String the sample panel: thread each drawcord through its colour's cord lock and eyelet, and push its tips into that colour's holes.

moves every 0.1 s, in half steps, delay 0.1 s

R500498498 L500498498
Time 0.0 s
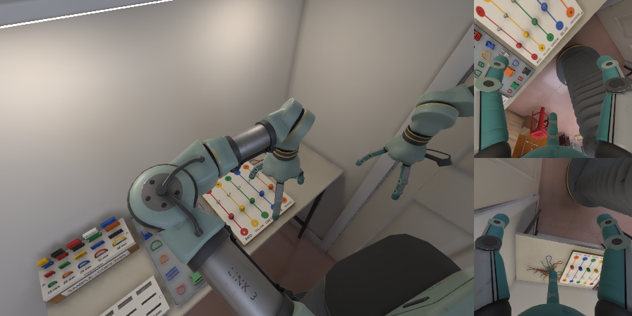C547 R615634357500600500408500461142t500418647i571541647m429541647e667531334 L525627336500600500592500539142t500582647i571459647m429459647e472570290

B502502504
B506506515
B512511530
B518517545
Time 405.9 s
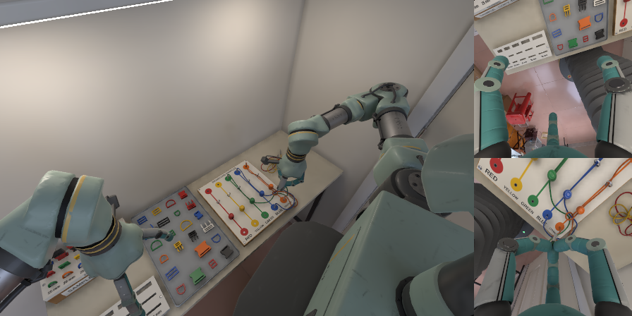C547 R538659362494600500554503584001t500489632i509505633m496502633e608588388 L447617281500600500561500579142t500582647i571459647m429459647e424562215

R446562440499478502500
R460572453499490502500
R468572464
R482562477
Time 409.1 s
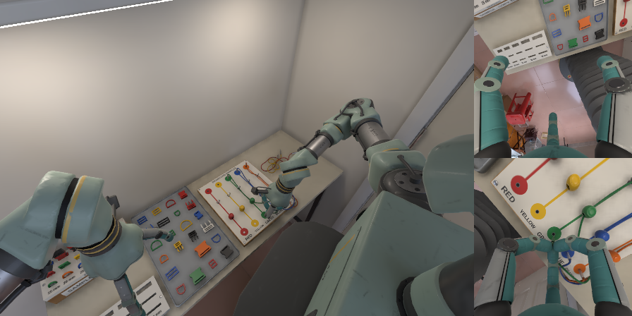C547 R526681351479598498541510591001t500489632i509505633m496502633e595602391 L447617281500600500561500579142t500582647i571459647m429459647e424562215

R493494497503500464500e405486508
R495494496503500469500e417486504
R497496497503500479500
hold
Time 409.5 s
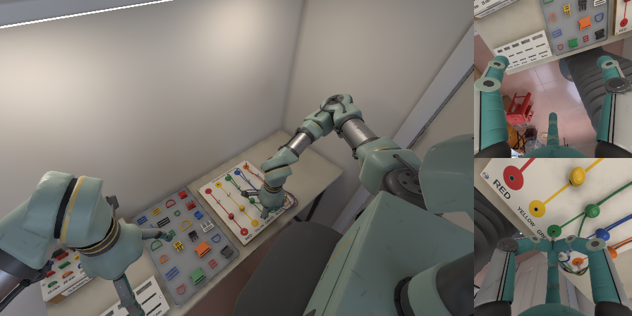C547 R525680351501600500542500591001t500489632i509505633m496502633e578600393 L447617281500600500561500579142t500582647i571459647m429459647e424562215

R503498499500500496500
hold
hold
hold
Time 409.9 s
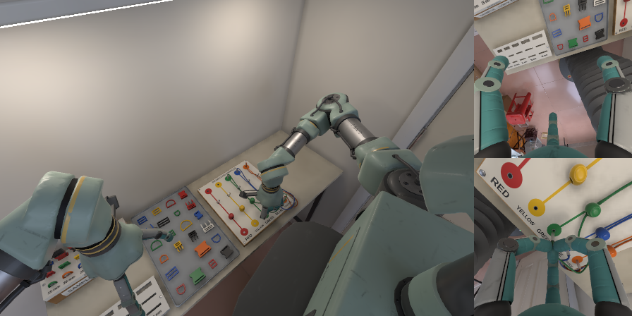C547 R526680351504600500542498591001t500489632i509505633m496502633e575599393 L447617281500600500561500579142t500582647i571459647m429459647e424562215

hold
hold
hold
hold
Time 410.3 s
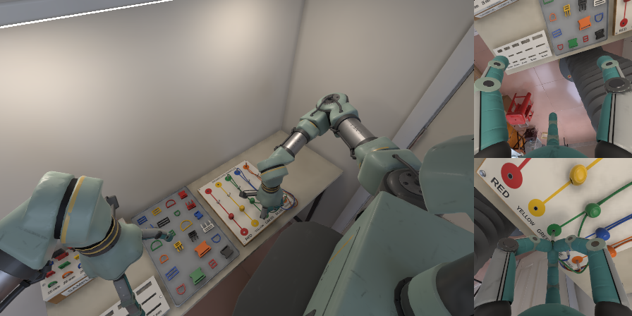C547 R525680351504600500542498591001t500489632i509505633m496502633e575599393 L447617281500600500561500579142t500582647i571459647m429459647e424562215

hold
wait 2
R503500499
R504504502
hold
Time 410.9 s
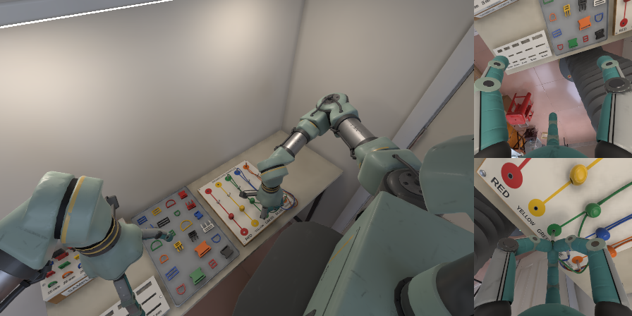C547 R525680351504600500542498591001t500489632i509505633m496502633e575599393 L447617281500600500561500579142t500582647i571459647m429459647e424562215

R504504500
R503502499
R503502497
R501502498
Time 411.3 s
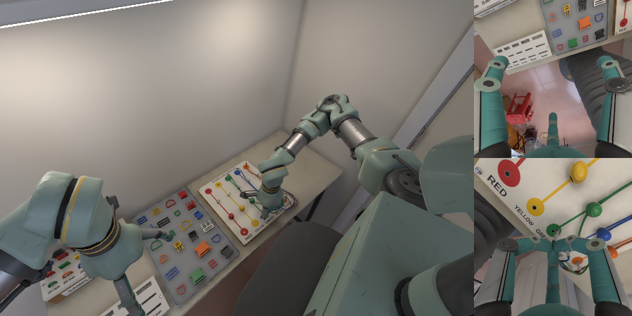C547 R526682351504600500542498591001t500489632i509505633m496502633e575600393 L447617281500600500561500579142t500582647i571459647m429459647e424562215

hold
hold
hold
hold
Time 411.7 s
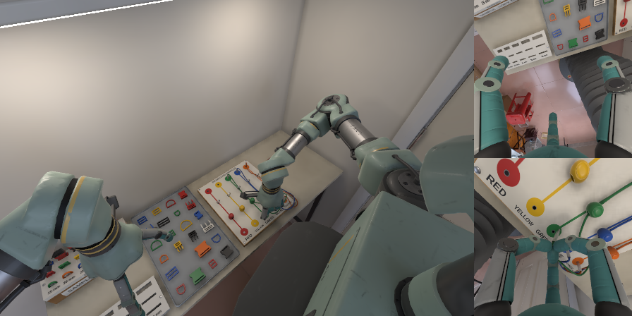C547 R526682351504600500542498591001t500489632i509505633m496502633e575600392 L447617281500600500561500579142t500582647i571459647m429459647e424562215

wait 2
R502498496
R501498492
R504498491
R505498489
